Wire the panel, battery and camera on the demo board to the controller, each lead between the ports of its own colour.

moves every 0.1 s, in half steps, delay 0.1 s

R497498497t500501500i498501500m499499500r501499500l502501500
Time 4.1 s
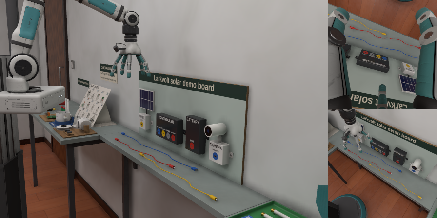C510 R460527632500600500501500600158t500410647i585472647m553573647r447573647l415472647e369431600

Rt500505501i494502501m496494501r504494501l503501500
Rt500528507i480507506m487483506r513483506l504501500
R498498499t500534507i480507505m487483505r513483505l505502500
Rt500534505i480507504m487483504r513483504l506502501
Rt500534500i479507502m487482502r513482502l506502501
Rt500531496i479506500m488482500r512482500l507502500
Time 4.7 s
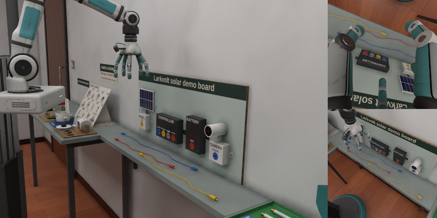C510 R460527632500600500501500600113t500443654i565479652m540556652r460556652l421474647e369431600

Rt500524495i479506499m488482499r512482499
Rt500517494i480506498m488483498r512483498l505502500
Ri481506496m488483496r512483496l506502499
Ri483506496m488484495r512484494l506502499
Ri484505496m491488496r512484493
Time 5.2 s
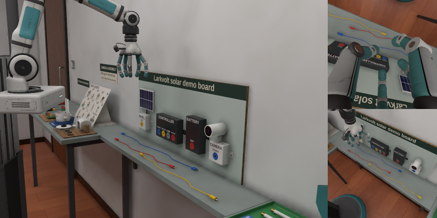C510 R460527632500600500501500600048t500478648i536488651m522530651r478530651l430477647e369431600

Rr511485492
Rr511485491
Ri497501499r510486489
R497498497r510487489
R495496495r509488488
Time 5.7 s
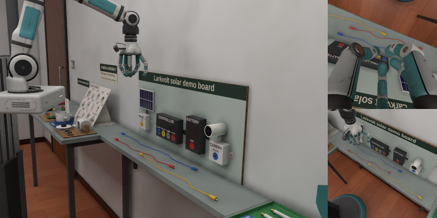C510 R460527632500600500501500600019t500480647i520493647m513518647r495507639l434479646e369431600

Rr508488487
Rr508489486
Rr507490485
Rr507491485
Rr506492484
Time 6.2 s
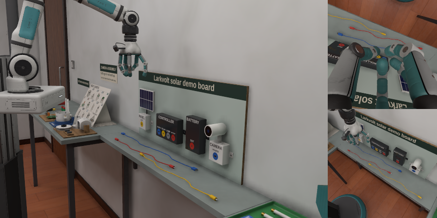C510 R460526632500600500501500600021t500480647i520493647m513518647r507490620l434479646e369431599

Rr504494486 B505498500
Rr502497489 B513494500
Rr501499491 B522490500
Rr500500493 B529487501
Rr500501493 B536484501
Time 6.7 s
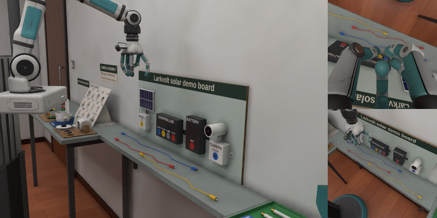C510 R464526630500600500501500600027t500480647i520493647m513518647r513482600l434479646e374431597

B541482500
B545480500
B548479501
B549478501
B548478501
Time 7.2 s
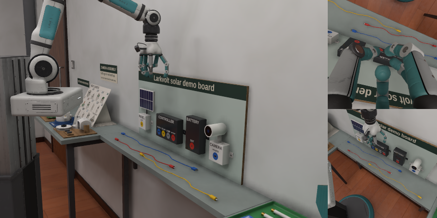C510 R487526619500600500501500600026t500480647i520493647m513518647r513483594l434479646e396431587

B546479501
B543481500
B538484500
B532486500
B525489501
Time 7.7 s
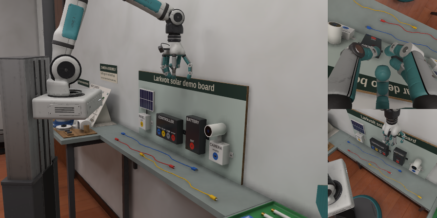C510 R512527608500600500500500600026t500480647i520493647m513518647r513483593l434479646e421431576

B517492501
B509496500
hold
hold
hold
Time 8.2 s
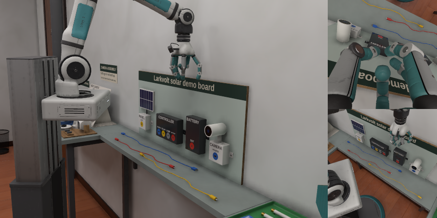C510 R520526605500600500500500600026t500480647i520493647m513518647r513483593l434479646e429431572

hold
hold
hold
hold
hold
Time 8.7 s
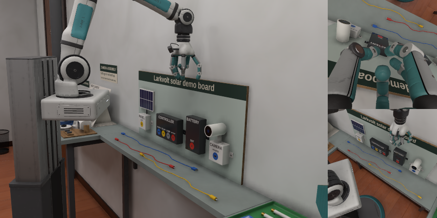C510 R520527605500600500500500600026t500480647i520493647m513518647r513483593l434479646e429431572

Rl513504500
Rl519506500
Rl518506500
Rl514505500
hold
hold
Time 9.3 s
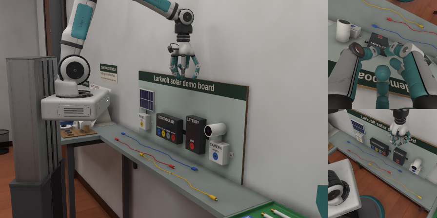C510 R520527605500600500500500600026t500480647i520493647m513518647r513483593l453485647e429431572

hold
Rl501500500
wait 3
R498502501502502499500
R499506504502504499500
R500510508504508499500
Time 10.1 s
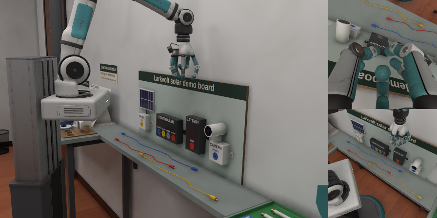C510 R520527606500600500501500600026t500480647i520493647m513518647r513483593l457486647e429431572

R501516512505510497500
R500522516507514496500
R500526523507518496500
R501530527510520497500
R501534529512524497500
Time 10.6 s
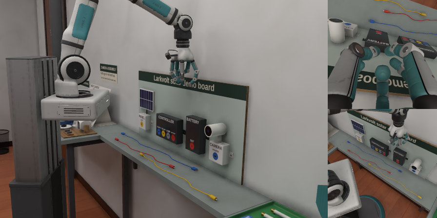C510 R521533611503600506514494599026t500480647i520493647m513518647r513483593l457486647e431432573

R502538531514528496500
R500540533514532496500
R499540535514536498500
R497542536516538500500
R499542533516542500500
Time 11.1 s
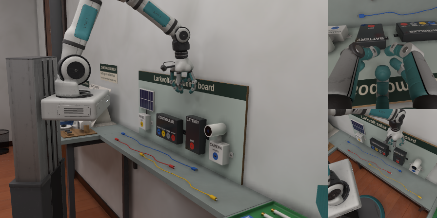C510 R522544621508598516542482589026t500480647i520493647m513518647r513483593l457486647e434433576

R496544532516544500500
R496544532517548502500
R496544530518552504500
R495544528518554506500
R495544526518556506500
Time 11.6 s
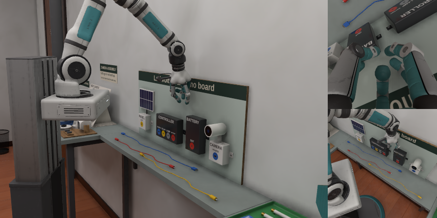C510 R522557631516595526577472557026t500480647i520493647m513518647r513483593l457486647e439435579

R494544522518558506500
R492546517518560506500
R493546512520562507500
R492546508520566507500
R490546503519568507500
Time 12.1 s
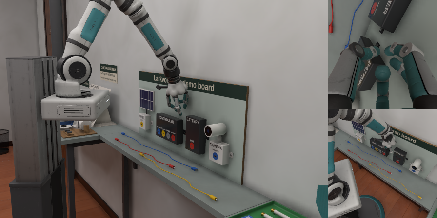C510 R521570637526592530596472500026t500480647i520493647m513518647r513483593l457486647e444438584

R491544496519568507500
R491544490518568506500
R493540487520568505500
R493538483520568505500
R495536481519568503500
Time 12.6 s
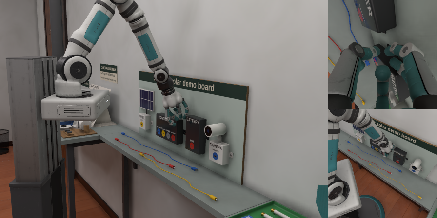C510 R520583635539589525576484437026t500480647i520493647m513518647r513483593l457486647e448441589

R493536475519570503500m497504500
R494536469521570503500m492513502
R495540458524572504500m495517505
R502538452526570504500m498520506
R498526463522568498500m496507501
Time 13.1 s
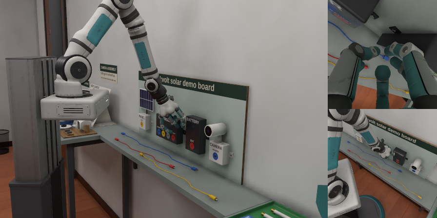C510 R519592628551586511523499403028t500480647i520493647m517518647r513483593l457486647e452445595

R489524466519566495500m494501500
R484522463519562493500m495497499
R483518459518560489500
R484516457515558488500m500497499
R484514455515554488500
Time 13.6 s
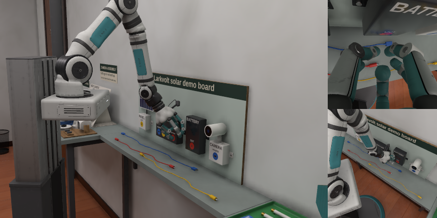C510 R517598618558581494465518408027t500480647i519494646m513519647r513483593l457486647e455450601

R483512453515552486500
R482508455512550484500
R482506457512546482500
R480504458510542483500
R480502458510540483500
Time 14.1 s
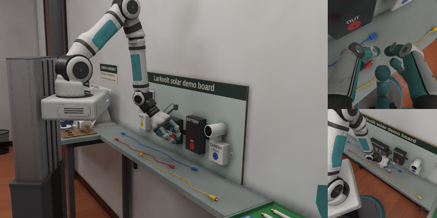C510 R512601605562574476432536437027t500480647i519494646m513518647r513483593l457486647e457454606

R481500460510536483500
R482498463507532481500
R484496465506530482500
R485496467506528484500
R484496471507524486500
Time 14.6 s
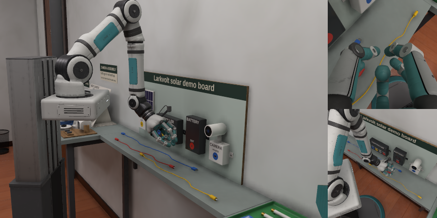C510 R508601595564566461423553464027t500480647i519494646m513518647r513483593l457486647e458458610

R485496475505520486500
R488496476503518487500
R489494480501514489500
R492494484502512491500
R492496486502510493500
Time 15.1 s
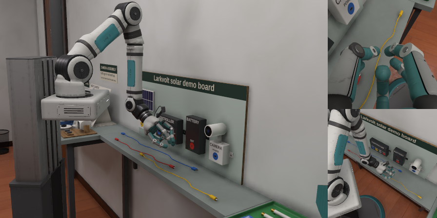C510 R505599589564561452425563479027t500480647i519494646m513518647r513483593l457486647e459460612

R493496489501506496500
R496498493501502496500
R497498497501502498500
hold
hold
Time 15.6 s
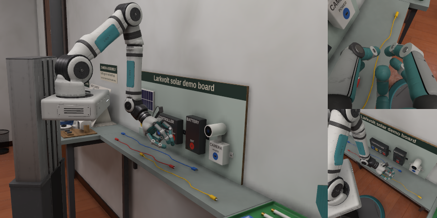C510 R504599587564559450426566483027t500480647i519494646m513518647r513483593l457486647e459461613

hold
R504506501
R512514505
R522526513
R532538520
R542550524
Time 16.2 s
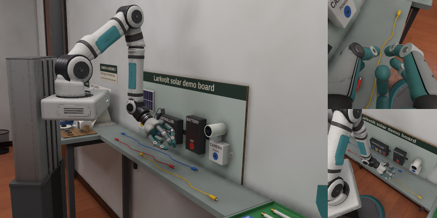C510 R507602589564559450426565483027t500480647i519494646m513518647r513483593l457486647e461464614

R547556529
R549558530500498500500
R547554529
R539546523
R530538519
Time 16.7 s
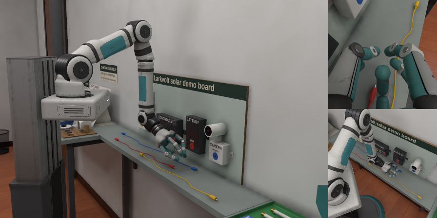C510 R520618597564559450426565483027t500480647i519494646m513518647r513483593l457486647e470480619

R520524513
R512512507
R505504503
R500500500
hold
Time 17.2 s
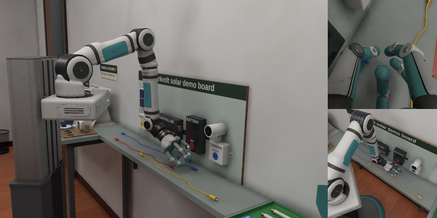C510 R526624600564559450426565483027t500480647i519494646m513518647r513483593l457486647e473487620

hold
R504500501
R510502506
R515506510
R520510513
R515512510
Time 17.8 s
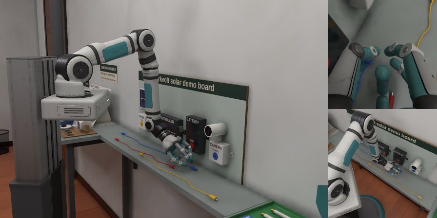C510 R528625602564559450426565483027t500480647i519494646m513518647r513483593l457486647e474488620

R508514506
R502516501
R499516498
R492512494
R485506490
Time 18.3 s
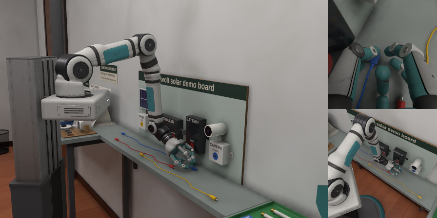C510 R531630604564559450426565483027t500480647i519494646m513518647r513483593l457486647e475493621

R477500485
R473498482
R477496485
R485492490
R492484494
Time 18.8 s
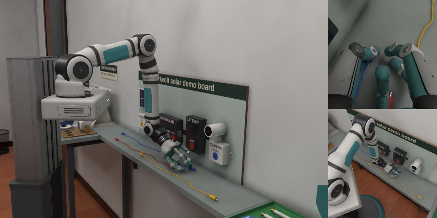C510 R526631601564559450426565483027t500480647i519494646m513518647r513483593l457486647e474493622

R496476499499502498500
R495474512499506498500
R489476522498512499500
R486482533497518497500
R484486540497520495500
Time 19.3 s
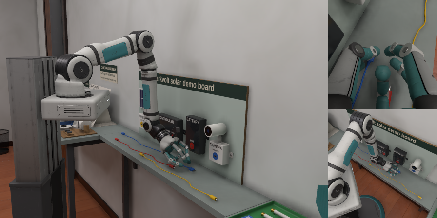C510 R524625603562558447426566485027t500480647i519494646m513518647r513483593l457486647e471489623

R484492533497518495500
R487496522497514497500
R494496508
R498496501
hold
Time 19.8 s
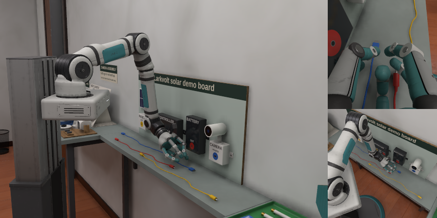C510 R521624610556554437427568494027t500480647i519494646m513518647r513483593l457486647e467491628

hold
hold
Rl511503500
Rl508503503
Rl508503502
Rl510503501
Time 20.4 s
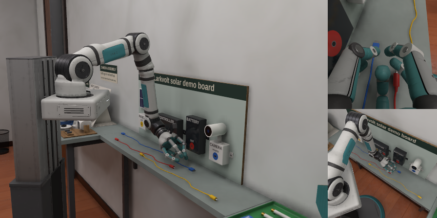C510 R521623610556554437427568494027t500480647i519494646m513518647r513483593l464488648e467491628

Rl513504498
Rl512504498
hold
hold
hold
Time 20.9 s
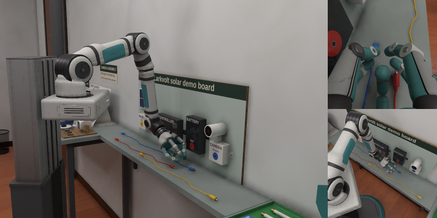C510 R521623610556554437427568494027t500480647i519494646m513518647r513483593l478493647e467491628

R503502495500498500500
R509508494500494500500
R520516489500488500500
R527522485500482500500
R530526482501480502500
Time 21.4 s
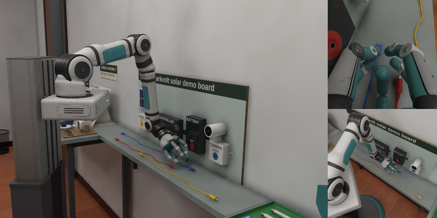C510 R524626609560554441428568489026t500480647i519494646m513518647r513483593l479493647e469493628

R528524482500482500500
R523522484502488499500
R517520487502492499500
R511514493
R504512493
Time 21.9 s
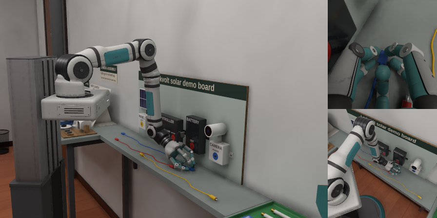C510 R532633605566555449429568480026t500480647i519494646m514518647r513483593l479493647e474498624

R500508494
R501506496m497504501l495503501
Rm496508503l492506502
R499504496m494512503l489508503
Rm493515503l486510503
Rm494517504l484510504
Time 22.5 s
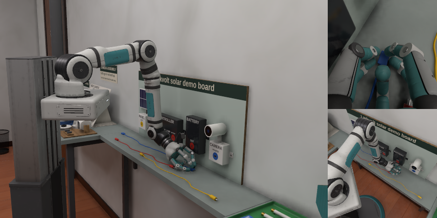C510 R532634605567554449430568480025t500480647i519494646m514515646r513483593l481492646e475500623

hold
hold
R497506497
R497504497
R497504497
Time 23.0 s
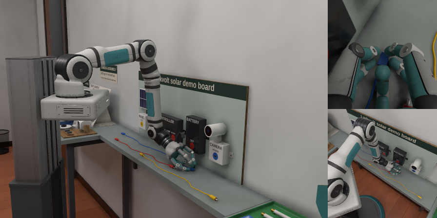C510 R532633605567554449430568480025t500480647i519494646m512517647r513483593l479494646e475499623

R497502497
hold
R496504499
hold
hold
R495506497
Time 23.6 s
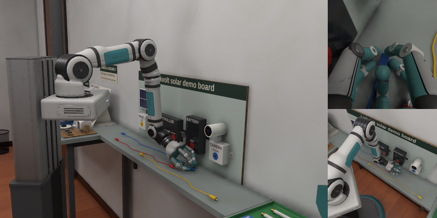C510 R532632605567554449430568480026t500480647i519494646m511520648r513483593l477496647e475498623

Rm497491499l510499500
Rm495488497l511500499
hold
R499500496m497495498l504502499
Rm496496499l503504500
Rm496496499
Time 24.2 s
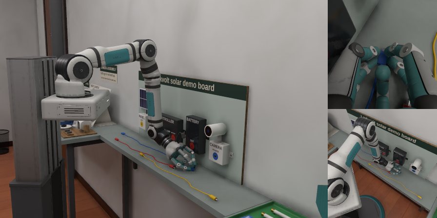C510 R532633605567555449429568480022t500480647i519494646m510512648r513483593l484494648e475499623

Rm497495499l504503500
hold
hold
hold
R498496499
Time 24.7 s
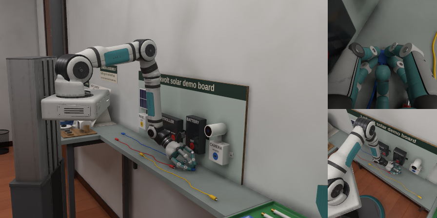C510 R532633605567555449429568480022t500480647i519494646m512511649r513483593l485494649e475499623

R499492498
R499488496500498500500
R500484492500494500500
R503478487500486500500
R505474478499476498500
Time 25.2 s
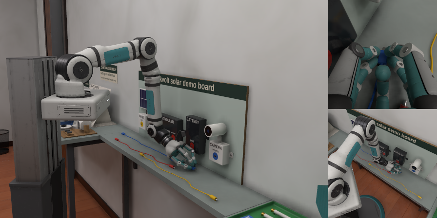C510 R532630604568555451430568478022t500480647i519494646m511511649r513483593l484495650e475496622

R506474469501466498500
R509476464501458498500
R512476460501452498500
R512474458502450499500
R512474458502450499500
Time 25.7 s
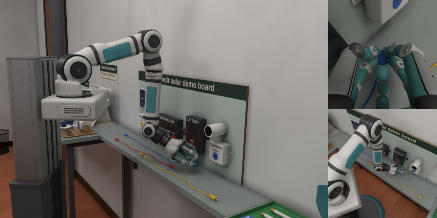C510 R536624596582554480443569454022t500480647i519494646m511511649r513483593l484495650e481489610

R512474460501448498500
R513474461503450497500
R513476461504450499500
R512476460502450499500
R514474459501450498500
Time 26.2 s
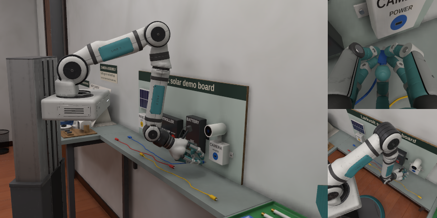C510 R539617587582554520470570435022t500480647i519494646m511511649r513483593l484495650e491483578

R516474460504452499500
R516474460504452499500
R517478462502454499500
R517480464500458500500
R518484475500466500500
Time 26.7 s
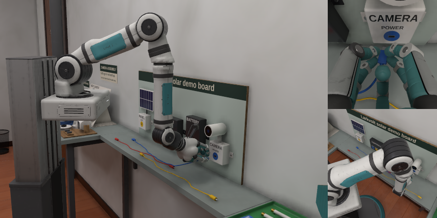C510 R543611578566552554500572430022t500480647i519494646m511511649r513483593l484495650e488478549

R517490485500476500500
R514498496500486500500
R509500502
hold
R501498502
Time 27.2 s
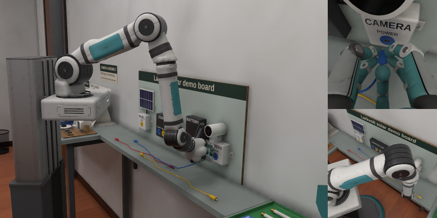C510 R546610576557552563511572431022t500480647i519494646m511511649r513483593l484495650e486478543

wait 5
R498498501
hold
hold
Rm497501498l500500499
Rm487487490l518506490
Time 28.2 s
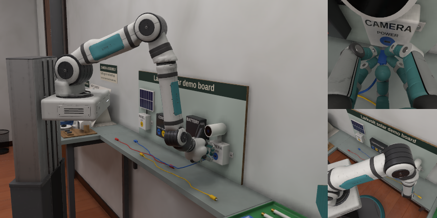C510 R547610576557552563511572431022t500480647i519494646m511511649r513483593l484495650e487478543

hold
hold
Rm487490492l515508491
Rm486491492
hold
